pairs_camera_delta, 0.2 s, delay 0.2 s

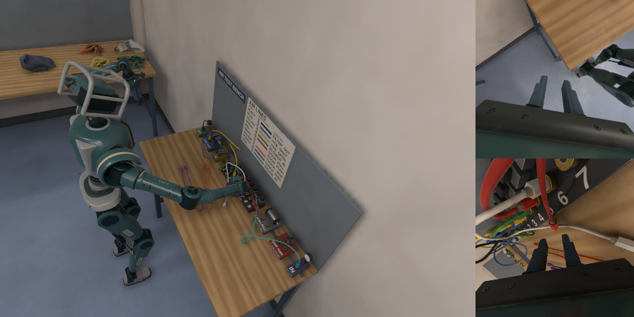R -44 155 1648, -30 5 95, -11 99 -9, 27. L -612 -376 1770, 15 76 64, -28 65 -71, 27. Base. Camera 1344, 13 -70 -70

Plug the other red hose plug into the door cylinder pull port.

R: position x=+3 y=+11 z=+33 rotation rx=+0.1 ry=+0.0 rz=+0.7 | L: position x=+0 y=+0 z=+0 rotation rx=-0.1 ry=-0.1 rz=-0.1
